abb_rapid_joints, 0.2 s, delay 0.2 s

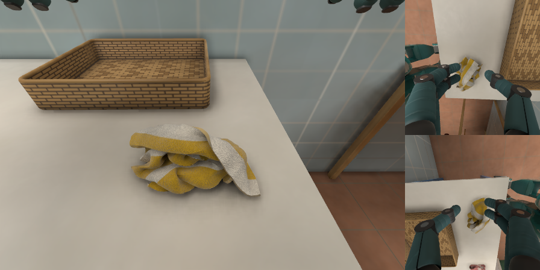R joints 94 61 -66 112 100 -95 -108, 409 -152 242, 1 0 -100, -100 0 -1, 44, tips 0 -31 146, 12 30 147, -12 30 147. L joints 93 60 -64 112 -80 97 73, 404 147 244, 0 1 -100, 100 0 0, 44, tips 0 31 145, 12 -30 147, -12 -30 147. Torso joints 483. Base. Head 0 42. Camera 192 0 246, 74 0 -67, 0 -100 0
T_ROB_R: MoveAbsJ [93.6,61.0,-66.3,111.7,100.4,-94.6,-108.1], vmax, fine, tool0;
T_ROB_R: g_MoveTo 43.7;
T_ROB_R: Set_thumb [0.0,-30.8,145.8];
T_ROB_R: Set_index [11.5,29.7,147.0];
T_ROB_R: Set_middle [-11.5,30.1,147.0];
T_ROB_L: MoveAbsJ [92.6,59.6,-64.2,111.9,-79.6,96.7,73.2], vmax, fine, tool0;
T_ROB_L: g_MoveTo 44.1;
T_ROB_L: Set_thumb [0.0,31.2,145.4];
T_ROB_L: Set_index [11.5,-29.9,146.6];
T_ROB_L: Set_middle [-11.5,-30.1,146.7];
Set_torso [483.4];
Set_base [0.0,0.0,0.0];
Set_head [0.0,41.9];

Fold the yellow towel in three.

T_ROB_R: MoveAbsJ [93.8,60.6,-66.2,112.5,100.5,-94.5,-106.9], vmax, fine, tool0;
T_ROB_R: g_MoveTo 43.8;
T_ROB_R: Set_thumb [0.0,-30.9,145.8];
T_ROB_R: Set_index [11.5,29.8,146.9];
T_ROB_R: Set_middle [-11.5,29.5,146.9];
T_ROB_L: MoveAbsJ [92.3,58.8,-64.3,109.2,-78.0,96.9,72.9], vmax, fine, tool0;
T_ROB_L: g_MoveTo 44.3;
T_ROB_L: Set_thumb [0.0,31.6,145.4];
T_ROB_L: Set_index [11.5,-30.3,146.6];
T_ROB_L: Set_middle [-11.5,-29.4,146.6];
Set_base [0.1,0.0,0.0];
